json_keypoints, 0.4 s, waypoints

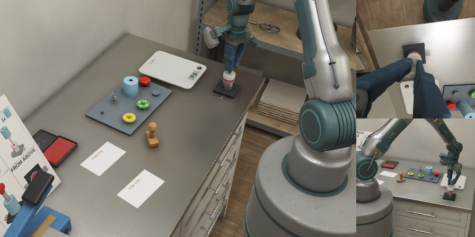R 555 -221 1016, -1 0 -100, 0 100 0, 9. Camera -330 865 1965, 54 -52 -66, -65 -76 7
{"arm": {"points": [556.0, -221.3, 1136.0, 554.9, -235.9, 1016.0, 554.9, -206.8, 1016.0]}}

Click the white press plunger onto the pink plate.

{"arm": {"points": [555.2, -220.1, 1120.8, 554.3, -230.7, 1000.9, 554.3, -210.3, 1000.8]}}
